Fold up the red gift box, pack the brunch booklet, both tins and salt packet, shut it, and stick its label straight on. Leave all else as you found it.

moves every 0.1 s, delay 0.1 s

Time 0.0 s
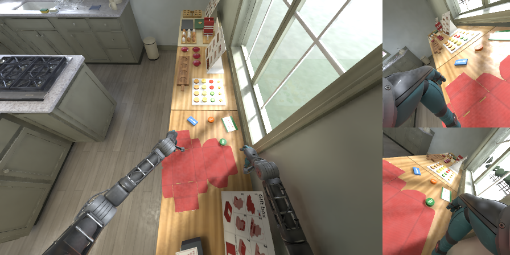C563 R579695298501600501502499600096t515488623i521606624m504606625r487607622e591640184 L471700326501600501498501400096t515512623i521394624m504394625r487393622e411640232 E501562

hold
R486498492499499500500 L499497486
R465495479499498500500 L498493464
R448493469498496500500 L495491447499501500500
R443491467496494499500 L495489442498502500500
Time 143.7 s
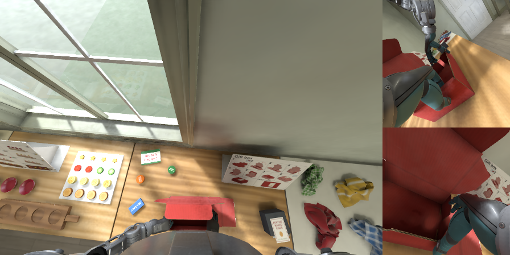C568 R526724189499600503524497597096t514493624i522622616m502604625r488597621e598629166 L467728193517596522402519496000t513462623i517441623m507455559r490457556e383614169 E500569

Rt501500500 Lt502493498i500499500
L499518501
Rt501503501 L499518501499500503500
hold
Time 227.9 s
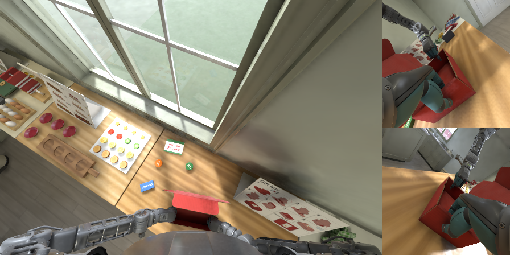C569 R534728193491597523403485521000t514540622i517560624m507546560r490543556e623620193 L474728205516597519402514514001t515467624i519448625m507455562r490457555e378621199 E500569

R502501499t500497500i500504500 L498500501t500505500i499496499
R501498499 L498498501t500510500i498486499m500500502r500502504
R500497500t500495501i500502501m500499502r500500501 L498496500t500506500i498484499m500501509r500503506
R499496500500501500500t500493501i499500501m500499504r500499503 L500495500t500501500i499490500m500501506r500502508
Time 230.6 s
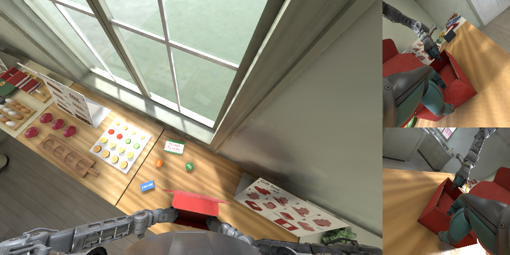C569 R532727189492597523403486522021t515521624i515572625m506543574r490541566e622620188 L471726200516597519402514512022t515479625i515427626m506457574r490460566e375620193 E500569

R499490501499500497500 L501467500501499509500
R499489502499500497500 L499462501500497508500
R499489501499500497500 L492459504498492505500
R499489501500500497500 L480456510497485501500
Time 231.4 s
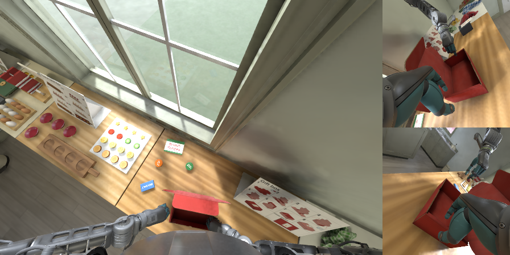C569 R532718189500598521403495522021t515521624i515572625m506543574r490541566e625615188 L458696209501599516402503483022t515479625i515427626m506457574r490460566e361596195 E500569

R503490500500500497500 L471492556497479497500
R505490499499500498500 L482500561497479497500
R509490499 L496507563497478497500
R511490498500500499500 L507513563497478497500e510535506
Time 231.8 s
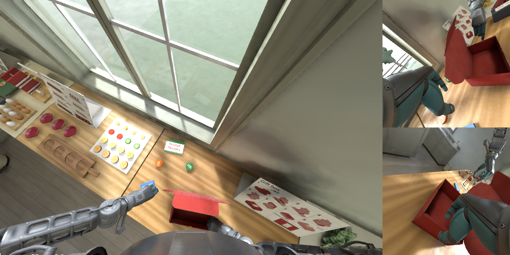C569 R533714189504598520403499522021t515521624i515572625m506543574r490541566e627613188 L446692232501599510412506453022t515479625i515427626m506457574r490460566e357585200 E500569

R512491498 L516517561497479497500
R512491498 L522519559497479498500
R513491498 L525522555497479498500
R514491498 L527524554497479497500
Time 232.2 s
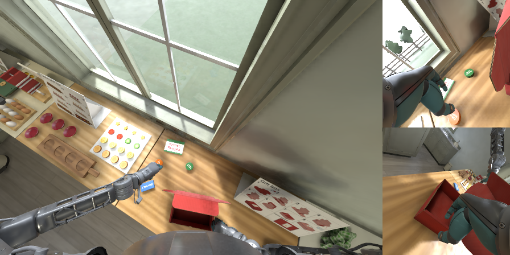C569 R538710189505598520403500522021t515521624i515572625m506543574r490541566e630608189 L451699258503600506432506427022t515479625i515427626m506457574r490460566e364604203 E500569

R513491498 L527526553497478497500
R514491498 L525529552497478497500e545549516
R514491498 L521534546497480498500
R514491498 L514539539497481498500
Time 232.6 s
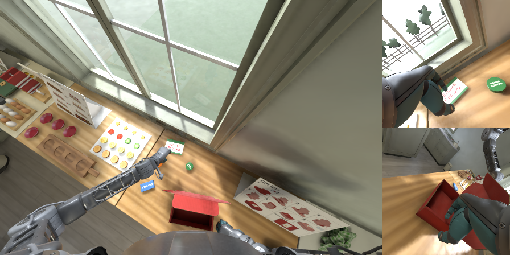C569 R544705187505598520402500522021t515521624i515572625m506543574r490541566e634601190 L463710281506600501459504409022t515479625i515427626m506457574r490460566e381627210 E500569

R511494498 L507533525498486498500
R505497499 L502517510500493499500
hold
hold
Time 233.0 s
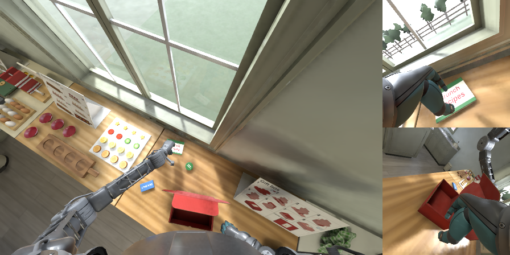C569 R550701191504598520403500522021t515521624i515572625m506543574r490541566e638596196 L469722297509600500478502402022t515479625i515427626m506457574r490460566e398636217 E500569

hold
hold
hold
L499499500
hold
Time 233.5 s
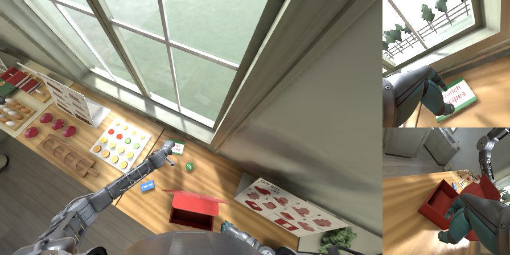C569 R548702187504598520402500522021t515521624i515572625m506543574r490541566e636596191 L467722293509600500478502402022t515479625i515427626m506457574r490460566e396637212 E500569

hold
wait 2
R500500499499500500500
R500501496498500500500
R500501492496499500500
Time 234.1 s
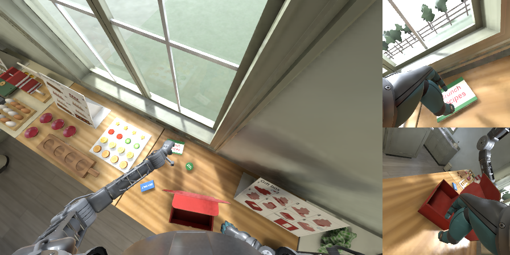C569 R548702187504598519403500522021t515521624i515572625m506543574r490541566e636596191 L467722293509600500478502402022t515479625i515427626m506457574r490460566e396637212 E500569

R500501488494499500500
R500501485491499500500
R499501481489499501500
R498499477488499502500
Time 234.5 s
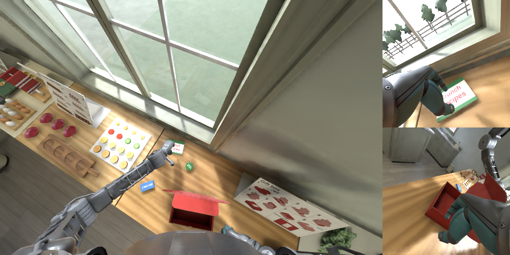C569 R548703181504600509402502521021t515521624i515572625m506543574r490541566e636596192 L467722293509600500478502402022t515479625i515427626m506457574r490460566e396637212 E500569

R498497474486499503500
R497495472484500504500e501497498
R494492471483501505500e501497497
R492488470482501506500e501497499
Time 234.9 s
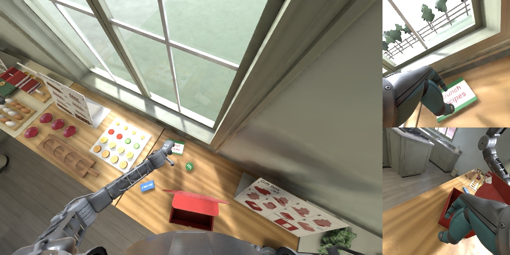C569 R547701168499599487402502520021t515521624i515572625m506543574r490541566e637596191 L467722293509600500478502402022t515479625i515427626m506457574r490460566e396637212 E500569

R490484472481502508500e501497500
R488481474480504510500e501497500
R486478477481506511500e501497500
R484475483482508512500
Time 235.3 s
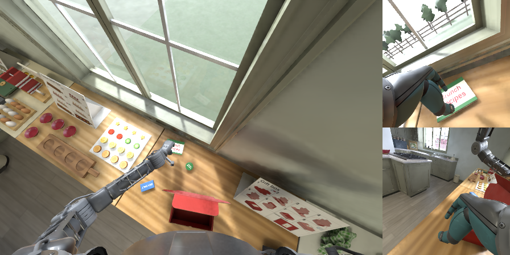C569 R541694155485591460403495525021t515521624i515572625m506543574r490541566e637595191 L467722293509600500478502402022t515479625i515427626m506457574r490460566e396637212 E500569

R483472488482510512500e501498501
R483471495483513513500e501498501
R482470503484516513500e501497500
R484472510485518512500e501497500
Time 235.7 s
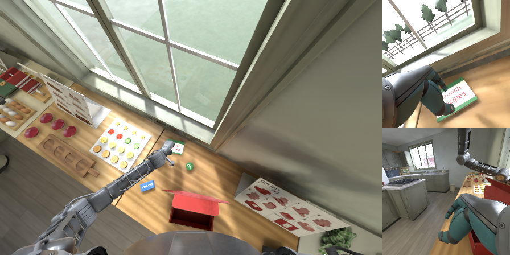C569 R533681151462573444411486543021t515521624i515572625m506543574r490541566e637593191 L467722293509600500478502402022t515479625i515427626m506457574r490460566e396637212 E500569

R486476518487521511500e500498499
R489480524490523509500e500498499
R493485529491524506500e501497500
R498490533492525504500e500498499
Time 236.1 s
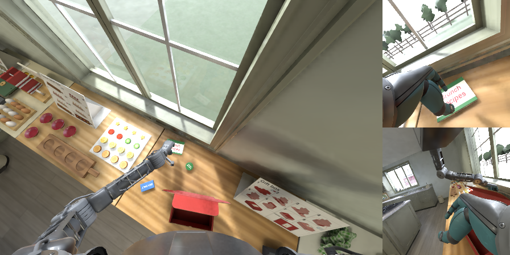C569 R526670159435556449431484571021t515521624i515572625m506543574r490541566e638592191 L467722293509600500478502402022t515479625i515427626m506457574r490460566e396637212 E500569

R503496535494526502500e501498500
R509501536495526499500e500498499
R514506536496526496500e501498500
R519509533497525493500e501497500
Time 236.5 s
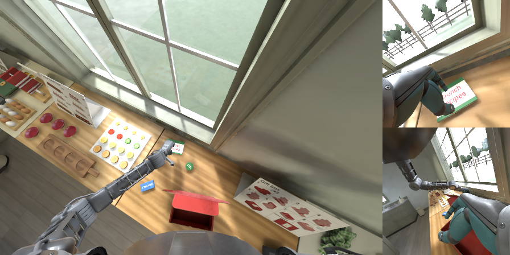C569 R528669176419551473463490593021t515521624i515572625m506543574r490541566e638591191 L467722293509600500478502402022t515479625i515427626m506457574r490460566e396637212 E500569

R523513530497524491500e500498499
R526515525497523490500e500499499
R528516521497521489500
R529516517497518488500
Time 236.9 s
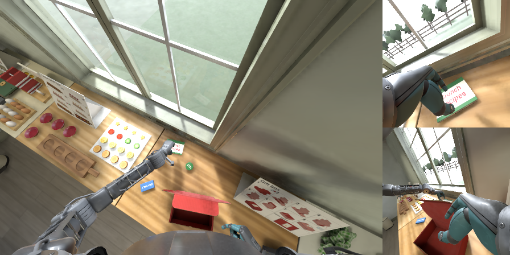C569 R539675189421562499497497600021t515521624i515572625m506543574r490541566e638590191 L467722293509600500478502402022t515479625i515427626m506457574r490460566e396637212 E500569

R530515513497516488500
R529514509497515488500
R527513506497513488500
R524511503497510489500
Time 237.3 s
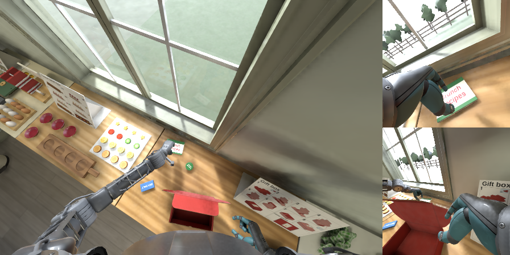C569 R552682195435575513520500598021t515521624i515572625m506543574r490541566e639588191 L467722293509600500478502402022t515479625i515427626m506457574r490460566e396637212 E500569

R521509502497508491500
R517507501498507492500
R513505500499505494500
R508503500499504496500
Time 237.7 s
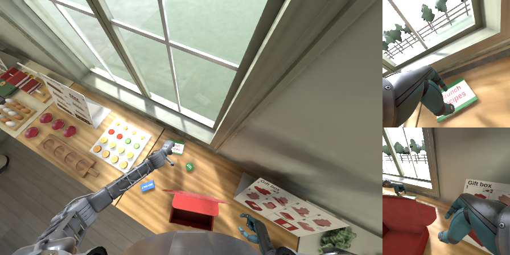C569 R561686196447583517532500595021t515521624i515572625m506543574r490541566e639588190 L467722293509600500478502402022t515479625i515427626m506457574r490460566e396637212 E500569

R505501500
hold
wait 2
Rt500499500i500501500
Rt500494501i501508501m499500508
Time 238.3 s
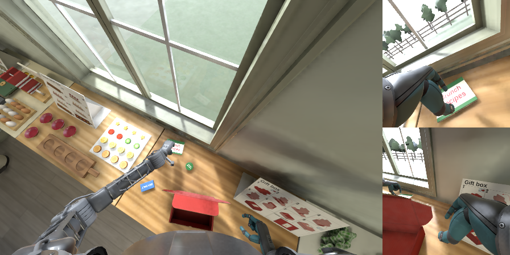C569 R563686196450585518534500594021t515521624i515572625m506543574r490541566e639588190 L467722293509600500478502402022t515479625i515427626m506457574r490460566e396637212 E500569

Rt500483502i501519502m498508528
Rt500474500i503527500m498535546
Rt501475498i506520498m500557539
Rt500483497i507514497m501545521
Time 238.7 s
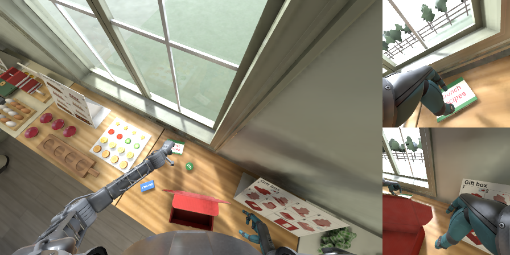C569 R563686196450585518534500594065t515500626i518597627m503563615r490541566e639588190 L467722293509600500478502402022t515479625i515427626m506457574r490460566e396637212 E500569

Rm503527503
Rm501513499
hold
Rm500504500 Li500498500m500500501
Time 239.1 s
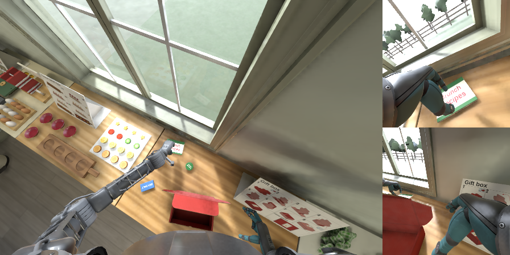C569 R563686196450585518534500594096t515488623i524606624m506604625r490541566e639588190 L467722293509600500478502402022t515479625i515427626m506457574r490460566e396637212 E500569

Lt500511501i500486499m500499505r500500503
Lt498530499i501471496m498480531r499495523
Lt499544491i503455487m498442540r497462546
Lt500543481i505460484m498419524r496424538
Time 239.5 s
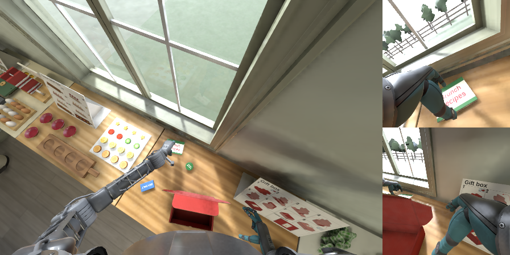C569 R563686196450585518534500594096t515488623i524606624m506606625r490541566e639588190 L467722293509600500478502402058t514499626i516405623m505447596r490458582e396637212 E500569

Lt500528483i504476488m500439503r496420512
Lt500513490i503489492m501471493r501453494
Lt502507494m500489495r502484494
Lt501502497r502491495
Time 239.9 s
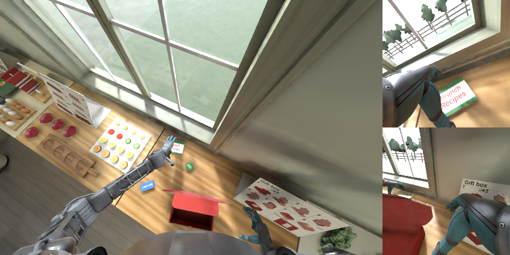C569 R563686196450585518534500594096t515488623i524606624m506606625r490541566e639588190 L467722293509600500478502402096t514535608i521372608m504375610r486377608e396637212 E500569

L501502502t501495505i500509508m500507507r500505506
L501507505t500488510i500511510m500511510r500510509
L502511508t500488509i500511509m500512509r500512509
L503512510500501500500t500490506m500505504r500506504
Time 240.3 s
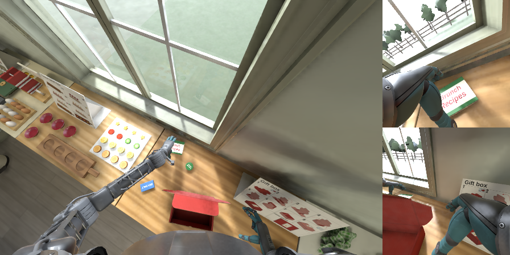C569 R563686196450585518534500594096t515488623i524606624m506606625r490541566e639588190 L467724294509600500478502402096t515528614i521380615m504380617r487381614e397637213 E500569

L503513510t500497502i500502501m500501500
L503513509t500498500i500506502m500502500
L502513508t500504497i500502501m500502501
L502513508t500501500
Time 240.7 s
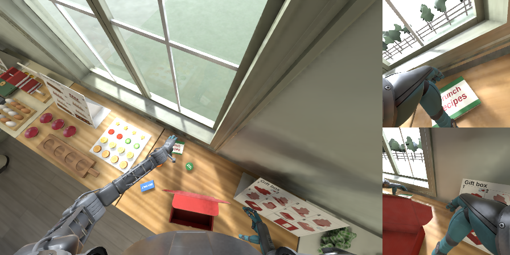C569 R563686196450585518534500594096t515488623i524606624m506606625r490541566e639588190 L468730298509600500477502403096t515522618i521386619m504384619r487384617e401639217 E500569

L501513507t500496502m500499500
L501513505t500486505i500506502m500503500
L500514502t500499500i500500501m500500501
L500514500t500499500i500501500m500501500
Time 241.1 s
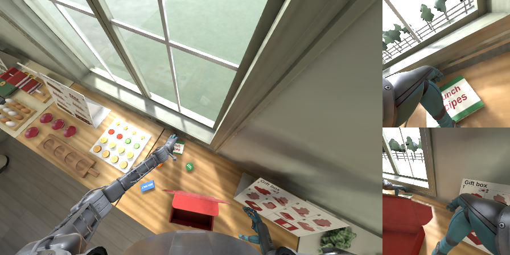C569 R563686196450585518534500594096t515488623i524606624m506606625r490541566e639588190 L469736301509600500477502403096t515515620i521389620m504386619r487385617e406641219 E500569

L500512500t500507498i500497499m500499501
Lt500503499
L500503499t500503499
hold
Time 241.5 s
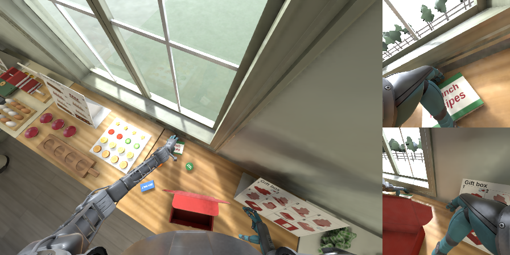C569 R563686196450585518534500594096t515488623i524606624m506606625r490541566e639588190 L469739301509600501477503403096t515521618i521385619m504385620r487385617e409642220 E500569

hold
L499501499t500495503i500505503m500504503r500505503
L499499499
R500500500 L500499499t500494503i500505503m500505503r500505503
Lt500494503i500505503m500507503r500505503
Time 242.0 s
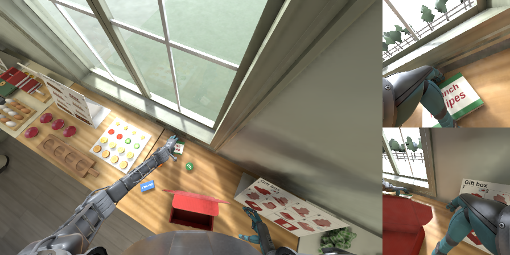C569 R563686196450585518534500594096t515488623i524606624m506606625r490541566e639588190 L469739301509600501477503403096t515519620i521389621m504386622r487388619e409642219 E500569

Li500505503m500507503r500505502
Lt500495502i500506502m500507502r500505501
Lt500494502i500505502m500508502r500505500
Li500502501r500505500
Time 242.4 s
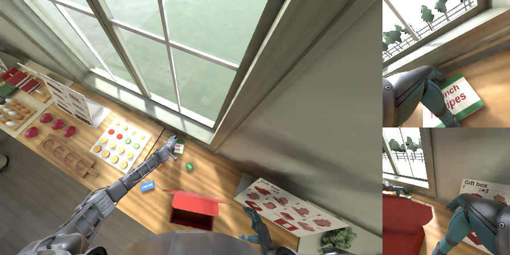C569 R563686196450585518534500594096t515488623i524606624m506606625r490541566e639588190 L469738302509600501477503403096t515514622i521395624m504388624r487394621e409642219 E500569

Li500507501r500505500
Lt500501500i500505500m500501500r500505500
Lt500496501i500500501m500502500r500501500
Lt500488503i500501501m500504501r500499500
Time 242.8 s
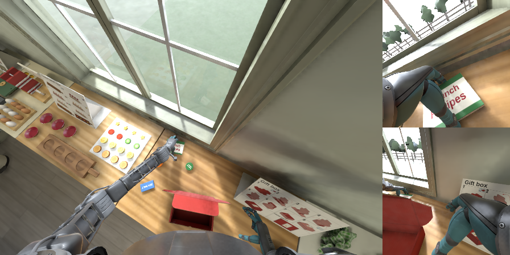C569 R563686196450585518534500594096t515488623i524606624m506606625r490541566e639588190 L469738302509600501477503403096t515513623i521400625m504390624r488400621e409642219 E500569

Lt500480504i500505502m500507501r500497500
L499501498i500509503r500502501
L499497498t500482504i500513502m500509502r500506501
L498490498i499515503m500505502
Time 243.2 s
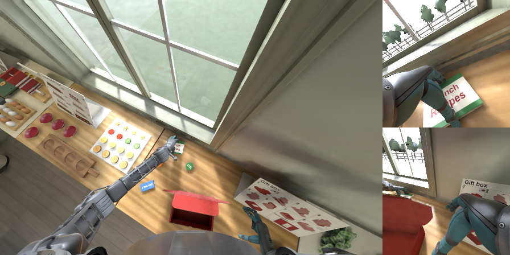C569 R563686196450585518534500594096t515488623i524606624m506606625r490541566e639588190 L469738301509600500477502403096t515509623i521397625m504393624r487397621e408642219 E500569

L498482496499500500500i499516502m500505501e484493500
L495478492t500485503i500510501r500502500
L490473486t500493501i500502499m500503500r500501500
L484472476t500495500i500501500m500503500r500501500
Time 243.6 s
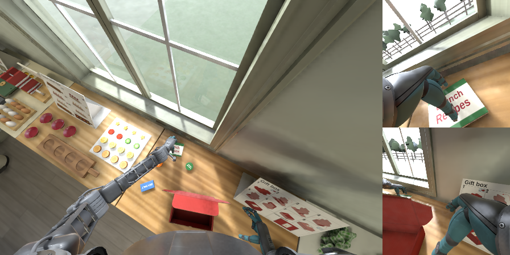C569 R563686196450585518534500594096t515488623i524606624m506606625r490541566e639588190 L468731300509600499477501403071t515492627i520412627m504401626r487403622e402639219 E500569

L477475465500499500500t500513497i500496499m500504500r500504500
L482486472i501497499m500504500
L493496488500500500500t500510498m500504500r500504500
Lt500501499i500501499m500504500r500504500
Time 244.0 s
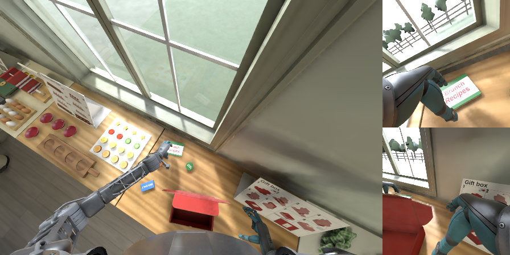C569 R563687196450584518534500594096t515488623i524606624m506606625r490541566e639588190 L460722287509600499478501402076t515498626i521410626m504405626r488407622e390634208 E500569

Li500502499m500504499r500504500
Lt500498500i500503500m500505500r500504500
Lt500497500i500505500m500505500r500504500
Lt500505500i500491500m500492500r500490500
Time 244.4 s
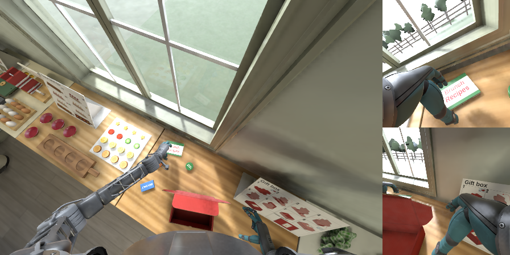C569 R563686196450585518534500594096t515488623i524606624m506606625r490541566e639588190 L460721287509600499478501402073t515499625i521412625m504410625r488411622e390633208 E500569

Lt500516497i500483499m500478498r500480498
L500499500t500521493i500474493m500478496r500474494
Lt500516494m500483495r500484495
Lr500491497
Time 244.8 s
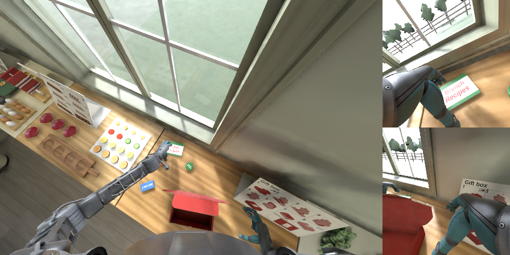C569 R563686196450585518534500594096t515488623i524606624m506606625r490541566e639588190 L460721287509600499478501402096t515512622i521395624m504393624r487393620e390633208 E500569

Lr500497499
Lt500501499i500499500
L500498500
L501487500
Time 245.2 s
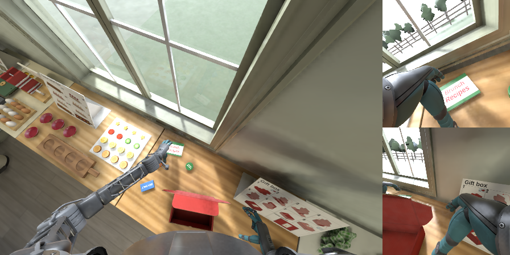C569 R563686196450585518534500594096t515488623i524606624m506606625r490541566e639588190 L460721287509600499478501402096t515520618i521385619m504385620r487384617e390633208 E500569

L503478501
L510485505
L518500509
L516516507
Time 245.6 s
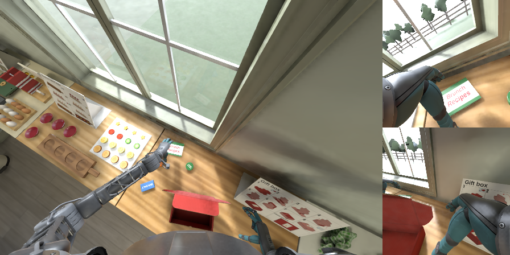C569 R563687196450584518534500594096t515488623i524606624m506606625r490541566e639588190 L463715289509600499478501402096t515521618i521385619m504385620r487384617e388633209 E500569

L507524502
L500518499
hold
hold
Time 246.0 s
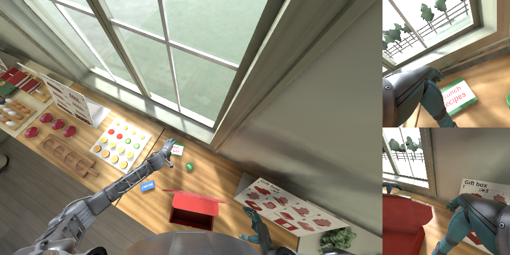C569 R563686196450585518534500594096t515488623i524606624m506606625r490541566e639588190 L466722290509600499478501402096t515521618i521385619m504385620r487384617e395637210 E500569

L500500500
L500502501
L502511508
L504521514500501500500
L505524517
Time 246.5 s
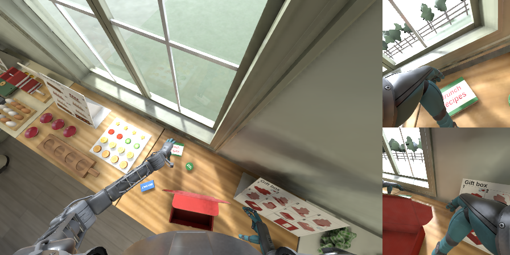C569 R563687196450585518534500594096t515488623i524606624m506606625r490541566e639588190 L466725291509600499478501402096t515521618i521385619m504385620r487384617e396637211 E500569

L503524515
L502520510
L501517504
L500515501
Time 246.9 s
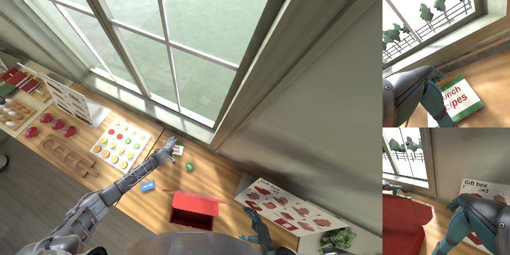C569 R563686196450585518534500594096t515488623i524606624m506606625r490541566e639588190 L468735297509600499477501403096t515521618i521385619m504385620r487384617e404641216 E500569

L500513500e507502503
L500507500e503501503
L499504499500500500500e501500501
hold
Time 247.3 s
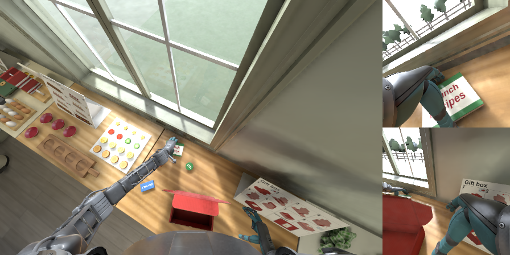C569 R563687196450585518534500594096t515488623i524606624m506606625r490541566e639588190 L468739298509600500477502403096t515521618i521385619m504385620r487384617e407642217 E500569

hold
L500501499t500496503i500506503m500504503r500506503
L500499499
Li500505503m500505503r500505503
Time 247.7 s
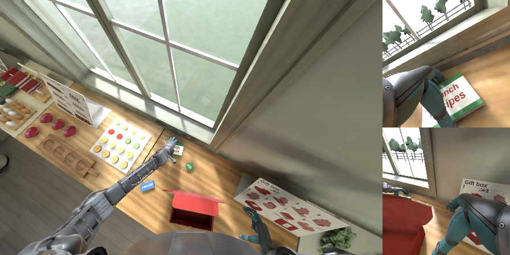C569 R563687196450585518534500594096t515488623i524606624m506606625r490541566e639588190 L468739298509600501477503403096t515520619i521388621m504385621r487387618e407642217 E500569

Lt500494503i500503502m500506503r500504502
Li500504502m500507503r500504502
Lt500495502i500505502m500507503r500504501
Lt500494502m500508502r500504501
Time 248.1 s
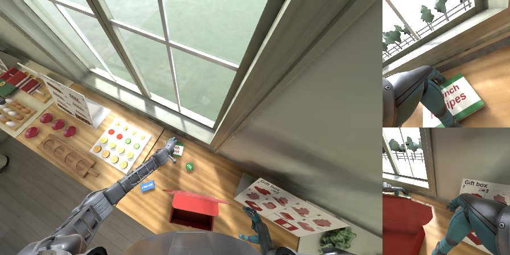C569 R563687196450585518534500594096t515488623i524606624m506606625r490541566e639588190 L468739298509600501477503403096t515515622i521394624m504387623r488393621e407642217 E500569

Lm500508502r500506500
Li500504501r500506500
Li500508501r500505500
Lt500501500r500501500
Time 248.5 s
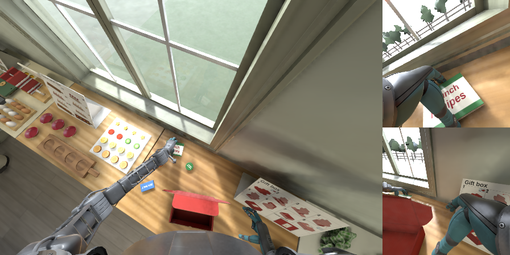C569 R563687196450585518534500594096t515488623i524606624m506606625r490541566e639588190 L468738299509600501477503403096t515513623i521399625m504389624r488400621e407642217 E500569

L499503496i500501500r500499500
L499503496t500495502i500502501m500503501r500501500
L499502496t501487504i500505502m500504501r500502500
L499496496t501481504i500510502m500507501r500503501
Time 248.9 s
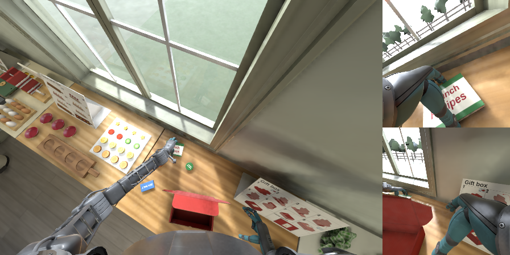C569 R563687196450585518534500594096t515488623i524606624m506606625r490541566e639588190 L468738298509600501477503403096t515513623i521400625m504389624r488400621e407642217 E500569

L498490496i499512502r500504501
L496481495t500482504i499515501m500506501
L493476490t500484504m500505501r500502500
L486474479500499500500t500491502i500506500m500505501r500501500
